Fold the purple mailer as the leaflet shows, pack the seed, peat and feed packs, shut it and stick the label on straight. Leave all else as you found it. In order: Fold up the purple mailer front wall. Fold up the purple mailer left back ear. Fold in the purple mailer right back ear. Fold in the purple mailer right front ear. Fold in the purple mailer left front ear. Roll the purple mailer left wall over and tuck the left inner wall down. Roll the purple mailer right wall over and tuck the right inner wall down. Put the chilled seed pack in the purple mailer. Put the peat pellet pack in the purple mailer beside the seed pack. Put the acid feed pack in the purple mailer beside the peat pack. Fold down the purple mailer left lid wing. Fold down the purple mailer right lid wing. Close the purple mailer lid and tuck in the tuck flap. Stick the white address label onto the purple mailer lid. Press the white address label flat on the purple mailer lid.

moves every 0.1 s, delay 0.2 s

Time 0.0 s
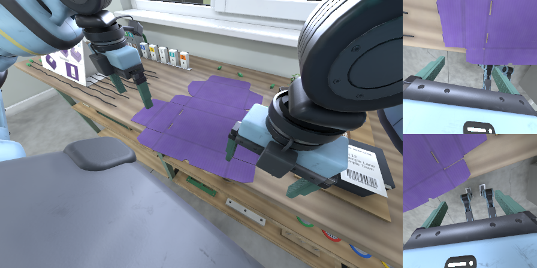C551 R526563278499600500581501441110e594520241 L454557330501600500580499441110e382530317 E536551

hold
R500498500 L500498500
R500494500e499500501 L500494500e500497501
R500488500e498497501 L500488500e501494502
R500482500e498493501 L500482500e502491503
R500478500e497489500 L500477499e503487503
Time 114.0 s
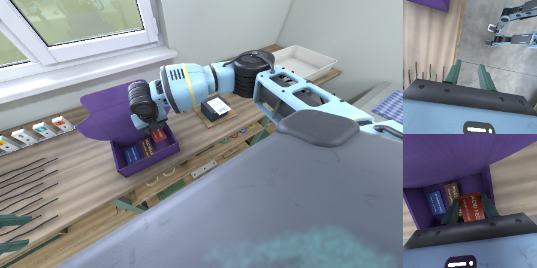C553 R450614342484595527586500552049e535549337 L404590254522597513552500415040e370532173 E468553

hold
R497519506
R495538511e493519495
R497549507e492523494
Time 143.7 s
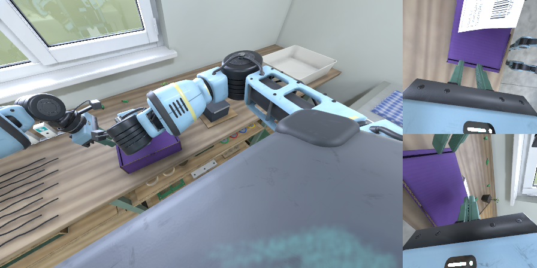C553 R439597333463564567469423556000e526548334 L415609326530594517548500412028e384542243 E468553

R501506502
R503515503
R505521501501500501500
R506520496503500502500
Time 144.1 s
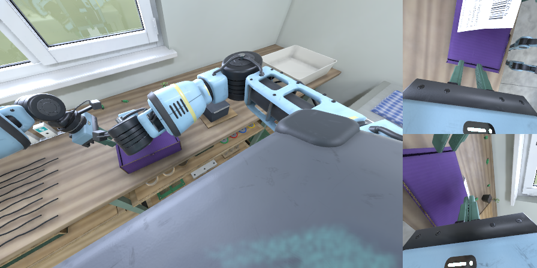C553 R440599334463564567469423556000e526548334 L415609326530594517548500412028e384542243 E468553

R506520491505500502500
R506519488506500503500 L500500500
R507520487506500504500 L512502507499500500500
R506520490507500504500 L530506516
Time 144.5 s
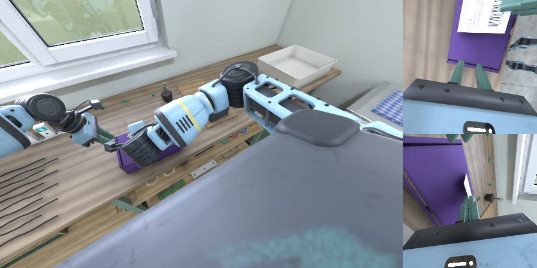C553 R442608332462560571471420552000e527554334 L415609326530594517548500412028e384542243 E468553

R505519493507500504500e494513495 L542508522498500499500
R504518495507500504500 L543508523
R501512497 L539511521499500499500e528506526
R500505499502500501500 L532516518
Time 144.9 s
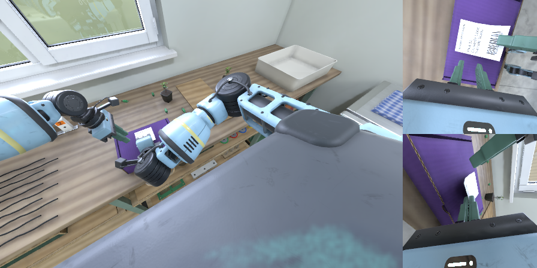C553 R444616327458550576476413544000e525561331 L428612333531594514548497412028e390544250 E468553

L520518511
L508519504
R500499500 L501513501
R499496500500500500513
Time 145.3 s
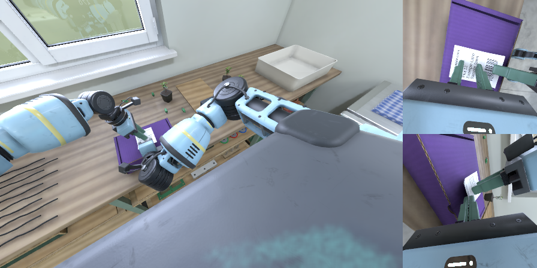C553 R445618327457547578478411541000e524564330 L440618339532594514548496412028e401548259 E468553

R498491502 L499509500503500503500
R498487503 L499509500507500505500
R502486495 L499508499507500504500
R509490484 L500508499504500502500
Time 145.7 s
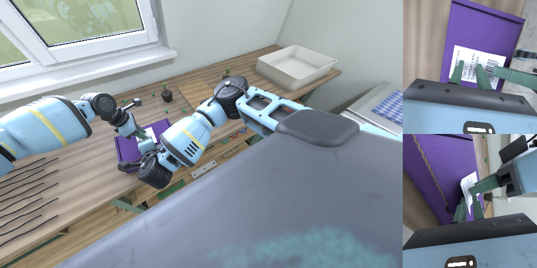C553 R444616328458547578477412541013e524563331 L440619340530594516548500412029e401549260 E468553

R512493479
R512494478e495500498
R512494478e494500497 L500504500
R512494478500500500537e494502496 L500499500
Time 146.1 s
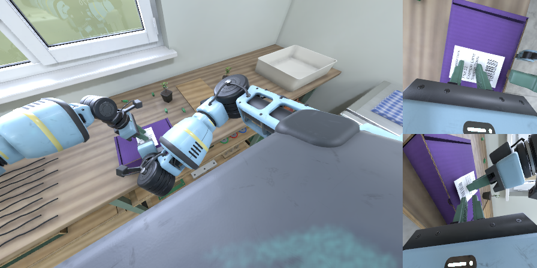C553 R448612321457547577478412541013e524562331 L440619340528594521548506413028e399548258 E468553

R513486479e494499497 L502492496
R512475479e493493498 L505486490502500501500
R511469479e490485498 L508488483e489484491
R510469479e478458495 L511497479e490488491
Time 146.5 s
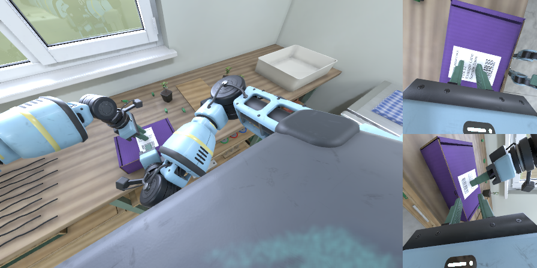C553 R454605310457547577478412541050e521561329 L441616337527594522548507413028e397545256 E468553

R507478486e478453494 L509509483e494498495
R503490495e488473496 L504519492e499508499
R501499500 L501519498e501510501
L500509501
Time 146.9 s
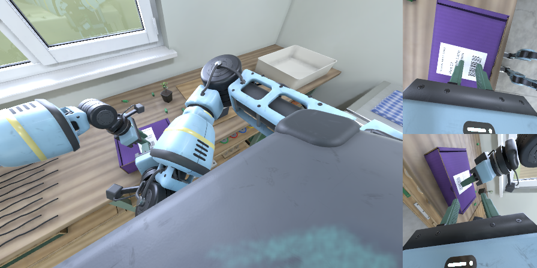C553 R457596304457547577478412541050e514549328 L444617331526594523548508413028e394542254 E468553

L500496500
L500479500499500500522
L492465497
L482463488499500499500e485479484
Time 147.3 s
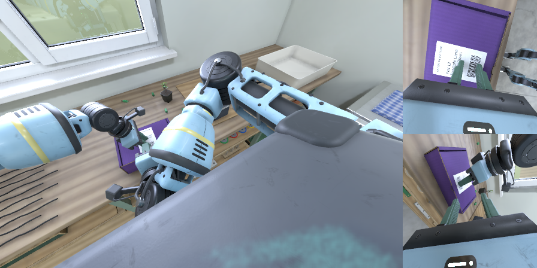C553 R457596304458547577478412541050e514547328 L444618330527594522548507413028e394543254 E468553

L472470479498500498500e479482476
L465473475497500498500
L462476474496500498500
L462476474497500498500
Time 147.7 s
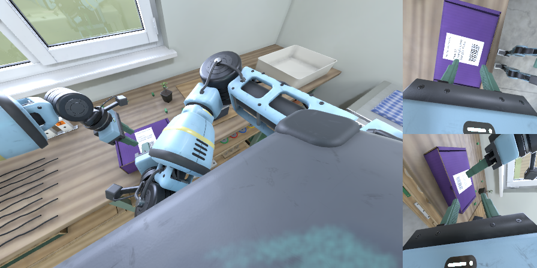C553 R457596304457547577478412541050e514547328 L435603325528594520548505413050e388535247 E468553

L472482480498500499500
L488492491
L499499499499500500500
L501501501e501497501
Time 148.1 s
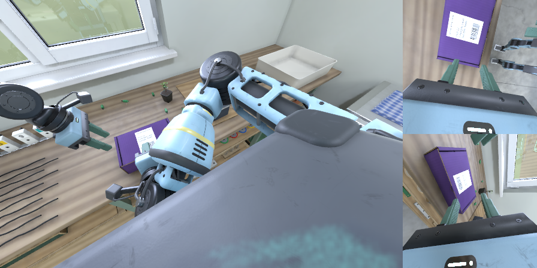C553 R457596304458547577478412541050e514547328 L421594315530594517548501412050e379532235 E468553

hold
hold
L500500500
hold
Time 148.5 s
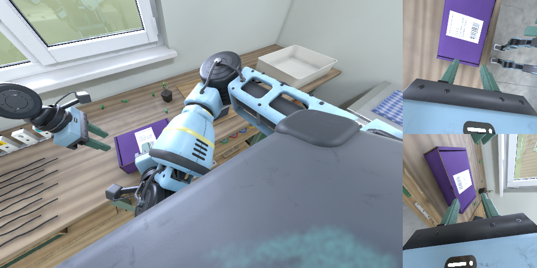C553 R457596304458547577478412541050e514547328 L421594315530594517548500412050e379531234 E468553

hold
hold
hold
hold
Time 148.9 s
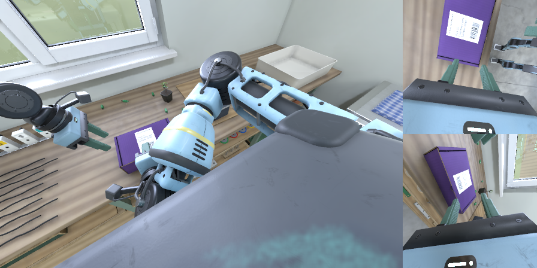C553 R457596304458547577478412541050e514547328 L421594315530594517548500412050e379531234 E468553

hold
hold
hold
hold
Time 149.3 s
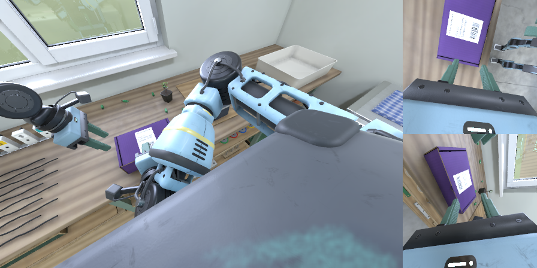C553 R457596304458547577478412541050e514547328 L421594315530594517548500412050e379531234 E468553

done
